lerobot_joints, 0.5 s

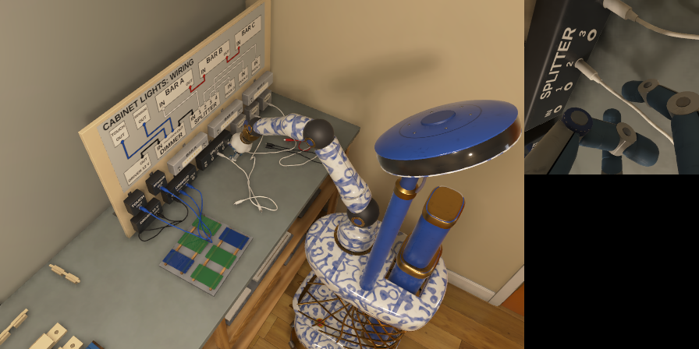R joints -6 31 -15 96 26 25 154, 673 -39 78, 52 1 -85, -85 0 -52, 29, tips 0 29 103, 17 10 147, -16 10 147. Torso joints 477. Base. Camera -140 899 1360, 38 -54 -76, -82 -57 0
{"j1.pos": -6.2, "j2.pos": 30.5, "j3.pos": -15.0, "j4.pos": 95.9, "j5.pos": 26.2, "j6.pos": 24.8, "j7.pos": 154.0, "grip.pos": 20, "thumb_x.pos": 0.0, "thumb_y.pos": 28.7, "thumb_z.pos": 102.6, "index_x.pos": 16.8, "index_y.pos": 9.6, "index_z.pos": 146.6, "middle_x.pos": -16.3, "middle_y.pos": 9.9, "middle_z.pos": 146.8, "t1.pos": 477.0, "forward.pos": 0.0, "left.pos": 0.0, "turn_left.pos": 0.0}

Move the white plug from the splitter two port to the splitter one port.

{"j1.pos": -5.9, "j2.pos": 33.7, "j3.pos": -14.5, "j4.pos": 93.0, "j5.pos": 27.0, "j6.pos": 24.2, "j7.pos": 154.1, "grip.pos": 20, "thumb_x.pos": 0.0, "thumb_y.pos": 28.6, "thumb_z.pos": 102.6, "index_x.pos": 16.4, "index_y.pos": 10.1, "index_z.pos": 146.6, "middle_x.pos": -16.4, "middle_y.pos": 9.9, "middle_z.pos": 146.0, "t1.pos": 477.1, "forward.pos": 0.0, "left.pos": 0.0, "turn_left.pos": 0.0}
